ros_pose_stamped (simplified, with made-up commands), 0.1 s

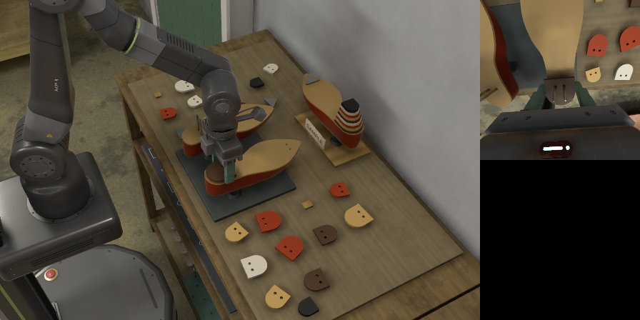R 421 -189 986, 0 0 -100, 0 -100 0, 58. Base. Camera 106 -909 1919, 29 59 -76, 90 -44 0
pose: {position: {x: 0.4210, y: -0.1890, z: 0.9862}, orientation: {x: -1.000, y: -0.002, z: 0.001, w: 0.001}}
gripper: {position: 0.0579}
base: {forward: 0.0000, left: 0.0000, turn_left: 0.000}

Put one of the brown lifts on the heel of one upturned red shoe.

pose: {position: {x: 0.4211, y: -0.1890, z: 0.9819}, orientation: {x: -1.000, y: -0.002, z: 0.001, w: 0.001}}
gripper: {position: 0.0689}
base: {forward: 0.0002, left: 0.0000, turn_left: 0.001}
